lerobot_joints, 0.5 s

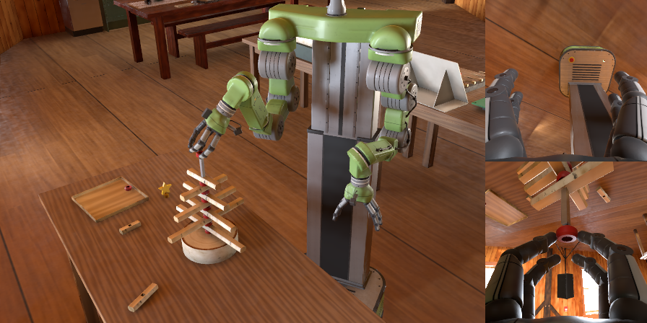R joints -4 -22 83 83 84 150 59, 495 -299 394, 42 -49 -76, 76 65 0, 26, tips 18 -19 147, 18 23 147, -18 16 146, -18 -16 146. L joints -8 -48 35 122 126 140 -136, 252 172 90, 0 0 -100, 0 -100 0, 126, tips 18 74 147, 18 -74 147, -18 -74 147, -18 74 147. Torso joints 735. Base. Camera 1675 535 1131, -76 -43 -48, -46 88 -6
{"right_j1.pos": -4.0, "right_j2.pos": -21.6, "right_j3.pos": 83.4, "right_j4.pos": 83.0, "right_j5.pos": 83.9, "right_j6.pos": 149.9, "right_j7.pos": 58.9, "right_grip.pos": 21, "right_thumb_x.pos": 18.1, "right_thumb_y.pos": -19.2, "right_thumb_z.pos": 146.6, "right_index_x.pos": 18.4, "right_index_y.pos": 22.6, "right_index_z.pos": 147.2, "right_middle_x.pos": -18.4, "right_middle_y.pos": 16.0, "right_middle_z.pos": 146.1, "right_ring_x.pos": -18.4, "right_ring_y.pos": -16.2, "right_ring_z.pos": 146.1, "left_j1.pos": -8.3, "left_j2.pos": -47.7, "left_j3.pos": 34.6, "left_j4.pos": 122.1, "left_j5.pos": 125.8, "left_j6.pos": 140.4, "left_j7.pos": -135.9, "left_grip.pos": 100, "left_thumb_x.pos": 18.4, "left_thumb_y.pos": 74.0, "left_thumb_z.pos": 146.6, "left_index_x.pos": 18.4, "left_index_y.pos": -74.1, "left_index_z.pos": 146.5, "left_middle_x.pos": -18.4, "left_middle_y.pos": -74.1, "left_middle_z.pos": 146.5, "left_ring_x.pos": -18.4, "left_ring_y.pos": 74.1, "left_ring_z.pos": 146.5, "t1.pos": 735.1, "forward.pos": 0.0, "left.pos": 0.0, "turn_left.pos": 0.0}

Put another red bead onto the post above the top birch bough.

{"right_j1.pos": -4.1, "right_j2.pos": -21.8, "right_j3.pos": 79.8, "right_j4.pos": 85.7, "right_j5.pos": 85.5, "right_j6.pos": 148.1, "right_j7.pos": 61.1, "right_grip.pos": 9, "right_thumb_x.pos": 18.1, "right_thumb_y.pos": -17.5, "right_thumb_z.pos": 145.7, "right_index_x.pos": 18.4, "right_index_y.pos": 19.7, "right_index_z.pos": 146.2, "right_middle_x.pos": -18.4, "right_middle_y.pos": 16.2, "right_middle_z.pos": 146.1, "right_ring_x.pos": -18.4, "right_ring_y.pos": -16.1, "right_ring_z.pos": 146.1, "left_j1.pos": -8.3, "left_j2.pos": -47.7, "left_j3.pos": 34.6, "left_j4.pos": 122.1, "left_j5.pos": 125.8, "left_j6.pos": 140.4, "left_j7.pos": -135.9, "left_grip.pos": 100, "left_thumb_x.pos": 18.4, "left_thumb_y.pos": 74.0, "left_thumb_z.pos": 146.6, "left_index_x.pos": 18.4, "left_index_y.pos": -74.1, "left_index_z.pos": 146.5, "left_middle_x.pos": -18.4, "left_middle_y.pos": -74.1, "left_middle_z.pos": 146.5, "left_ring_x.pos": -18.4, "left_ring_y.pos": 74.1, "left_ring_z.pos": 146.5, "t1.pos": 735.1, "forward.pos": 0.0, "left.pos": -0.1, "turn_left.pos": 0.0}
